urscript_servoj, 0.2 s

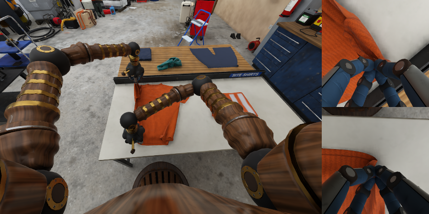R joints 8 72 -107 121 65 -83 70, 361 141 79, 0 5 -100, 69 73 4, 3, tips 0 -10 180, 8 -1 182, -1 12 181, -14 1 182. L joints 22 95 -109 72 92 -76 -39, 832 146 187, 7 13 -99, -3 99 13, 0, tips 0 9 179, 12 -4 179, -1 -11 182, -13 -4 180. Torso joints 403. Base. Head -5 55. Camera 111 -3 816, 57 -5 -82, -9 -100 0
servoj([0.1382, 1.2615, -1.8635, 2.1090, 1.1266, -1.4442, 1.2232]) # right
rq_move(251) # right
set_thumb([0.000, -0.010, 0.180]) # right
set_index([0.008, -0.001, 0.182]) # right
set_middle([-0.001, 0.012, 0.181]) # right
set_ring([-0.014, 0.001, 0.182]) # right
servoj([0.3851, 1.6521, -1.9076, 1.2584, 1.6106, -1.3331, -0.6762]) # left
rq_move(255) # left
set_thumb([0.000, 0.009, 0.179]) # left
set_index([0.012, -0.004, 0.179]) # left
set_middle([-0.001, -0.011, 0.182]) # left
set_ring([-0.013, -0.004, 0.180]) # left
set_torso([0.403])
set_base([0.000, 0.000, 0.0000])
set_head([-0.0866, 0.9582])

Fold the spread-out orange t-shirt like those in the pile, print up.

servoj([0.1921, 1.2475, -1.8614, 2.1586, 1.0775, -1.3959, 1.2189]) # right
rq_move(255) # right
set_thumb([0.000, 0.022, 0.155]) # right
set_index([-0.042, 0.000, 0.141]) # right
set_middle([0.000, -0.035, 0.141]) # right
set_ring([0.035, 0.000, 0.141]) # right
servoj([0.3406, 1.6503, -1.9075, 1.2379, 1.5999, -1.3581, -0.6512]) # left
set_thumb([0.000, -0.023, 0.155]) # left
set_index([-0.032, 0.000, 0.143]) # left
set_middle([0.000, 0.036, 0.140]) # left
set_ring([0.032, 0.000, 0.143]) # left
set_base([0.000, 0.000, 0.0001])
set_head([-0.0888, 0.9593])
